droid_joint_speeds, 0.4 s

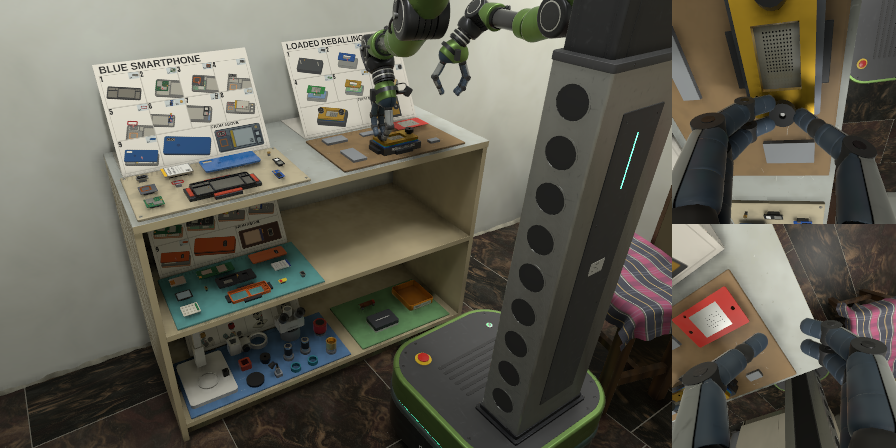R joints 12 11 78 39 -79 100, 553 -249 881, 1 0 -100, -44 -90 0, 32, tips 0 -25 145, 12 24 147, -12 24 147. L joints -20 22 52 4 -110 7, 489 60 822, 5 -2 -100, -97 24 -6, 17, tips 0 18 145, 12 -17 146, -12 -15 146. Torso joints 772. Base. Camera -633 921 1365, 73 -45 -52, -53 -85 0

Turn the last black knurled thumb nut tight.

[0.00, 0.00, 0.00, 0.00, 0.00, 0.00, 0.74, 0.000, 0.000, 0.000, 0.000, 0.000, 0.000, 0.000, 0.000, 0.000, -0.15, -0.09, 0.14, -0.72, 0.18, -1.18, 0.98, 0.000, 0.000, 0.000, 0.000, 0.000, 0.000, 0.000, 0.000, 0.000, 0.000, 0.000, 0.000, 0.000]
